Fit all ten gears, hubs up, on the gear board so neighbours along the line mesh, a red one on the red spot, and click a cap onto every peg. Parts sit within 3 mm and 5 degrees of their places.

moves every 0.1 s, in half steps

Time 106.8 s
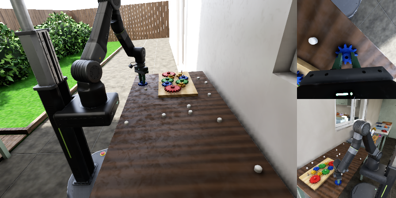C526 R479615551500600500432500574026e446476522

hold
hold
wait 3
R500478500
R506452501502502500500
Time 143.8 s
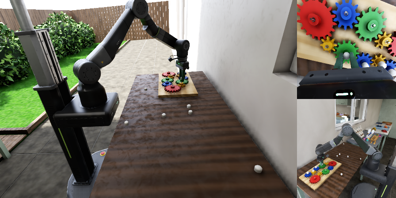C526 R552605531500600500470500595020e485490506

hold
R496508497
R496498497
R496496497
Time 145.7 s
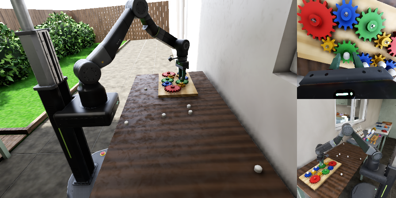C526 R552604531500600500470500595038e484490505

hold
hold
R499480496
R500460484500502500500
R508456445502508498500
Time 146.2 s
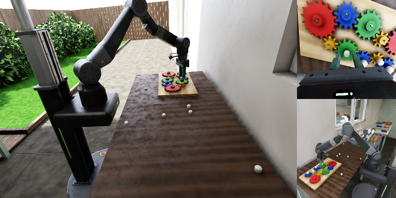C526 R552600530500600500470500595038e483487504

R513468403503512496500
R519480379501514494500
R519492377501514494500
R521500378501514496500
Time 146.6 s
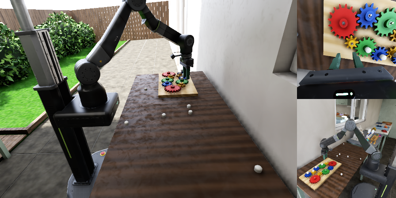C526 R556595507503600501480499598038e483481491

R521502376501514496500
R519502375499514494500
R519500375499514494500
R519500375501514496500
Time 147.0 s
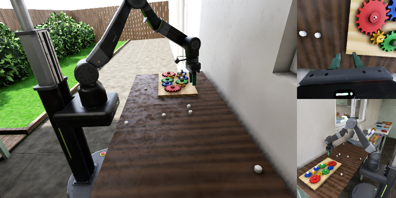C526 R561595481507600501490499599038e486479478

R519500375501514496500
R519502377499514494500
R519502377499514494500
R521500376499514496500
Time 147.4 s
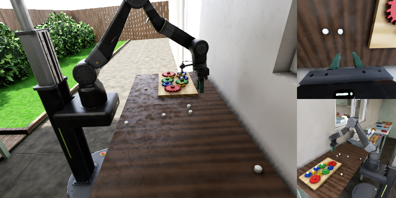C526 R564596458510599501499499600038e489479464

R521500376499514496500
R519502377499514494500
R519502377499516494500
R519500377499516496500
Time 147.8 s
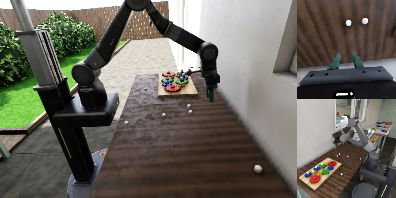C526 R570596427514599499511499599038e492482451

R519500377499514496500
R519502377497514494500
R521500378497514494500
R521500378499514496500
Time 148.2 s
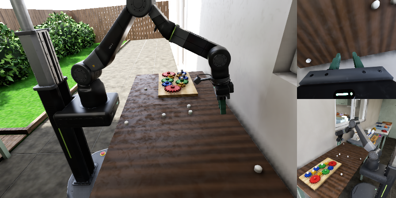C526 R573596404517598497521500598038e495488438

R519500375499514496500
R519502377497514494500
R519502377497514494500
R519508379497514495500
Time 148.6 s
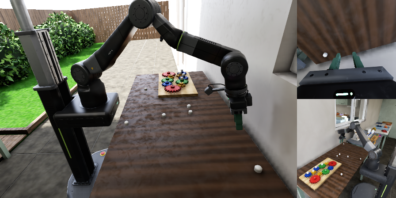C526 R579596374520598494532499595038e498498424

R521516380497514495500
R520534386497514495500
R516548399497514494500
R509552435499510496500
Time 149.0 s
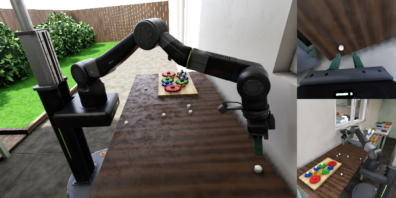C526 R583602349522597490542500591038e502516410

R504542472498506498500
R501524496498504498500
hold
hold
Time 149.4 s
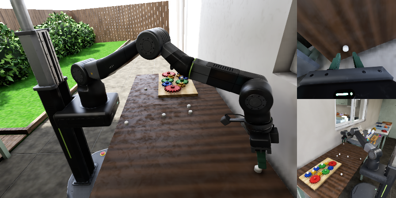C526 R583608345523597489545500590038e503521408

hold
hold
R497500504
R497500506
R499500506
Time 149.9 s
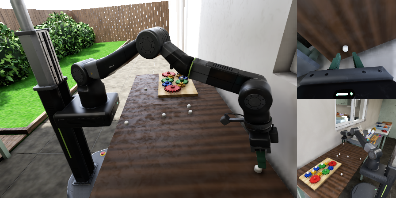C526 R583608346523597489545500590038e503521408

hold
hold
hold
R494526499
R492550497
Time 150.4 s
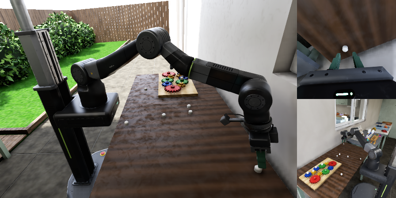C526 R583610346523597489544500590038e503522408

R494548497
R498526500
hold
R500502502
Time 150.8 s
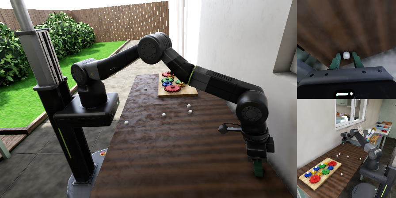C526 R583617345523597489544500590038e504525407

hold
R498500502498500500462
R498500502
R498500502500500500500
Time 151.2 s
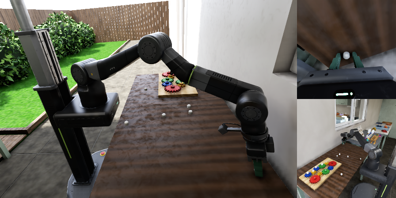C526 R583617345523597488545500590038e504525407

hold
hold
hold
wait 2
R500476502
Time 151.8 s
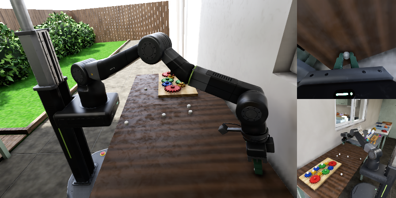C526 R583617345523597489545500590020e504525407

R499450508500496500500
R491422533500492500500
R486414561500488500500
R480426590500486500500
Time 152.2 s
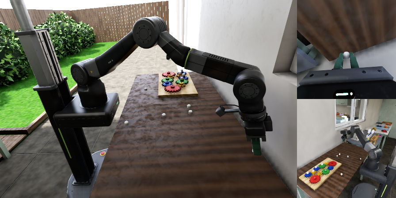C526 R582603351524597490540500592020e501512412

R475452610500488500500
R475474622500488500500
R473488625502486502500
R473498625502486502500
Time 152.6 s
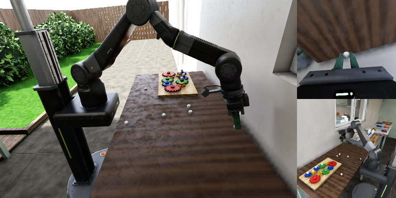C526 R576596379525597492529500596020e495494426

R473498625500486500500
R473498625500486500500
R473500625500486500500
R473502625502486500500
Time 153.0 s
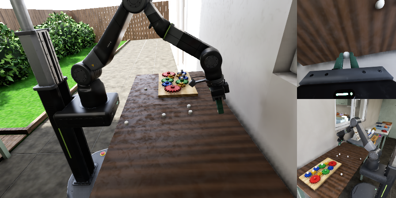C526 R570595406525597495519500598020e491483439

R473500625502488500500
R473500625500488500500
R473502625500486500500
R473500623502486500500
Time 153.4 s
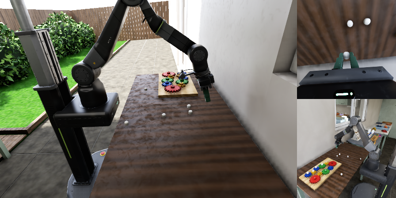C526 R565596433526597497509500600020e486477453

R473500623502486500500
R471502623500486500500
R473502623500486500500
R473500623502486500500
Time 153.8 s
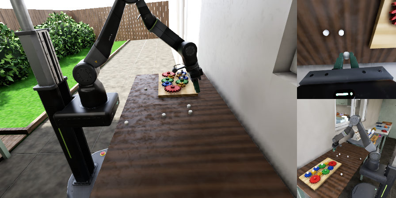C526 R560595460526597500499500600020e482473466

R473500623502486500500
R471500623502486500500
R471500623500486500500
R473502623500486500500
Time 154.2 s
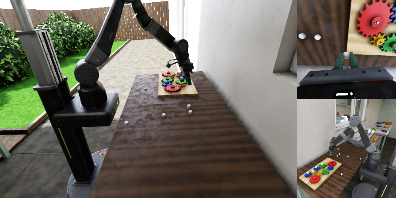C526 R555595483526597502490500600020e477472479

R473502623502486500500
R473506621502488500500
R474510614502488500500
R481520580500490500500
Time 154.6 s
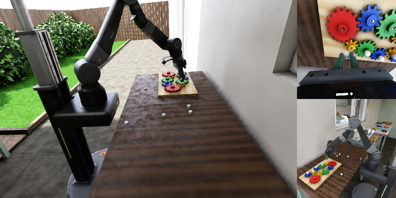C526 R550596510525597505481500598020e474473491

R488528543500492500500
R496520514
R498506502
R498500498
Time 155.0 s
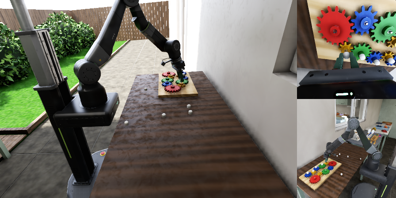C526 R548600516525597506478500597020e475476495

hold
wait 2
R499502496
R499502494
hold
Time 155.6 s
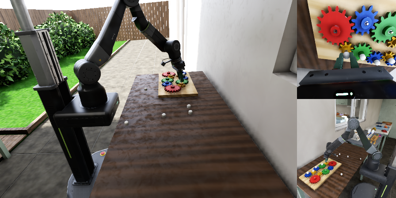C526 R548600515525597506478500597020e475476495

hold
R498508498
R498518498
R498522498
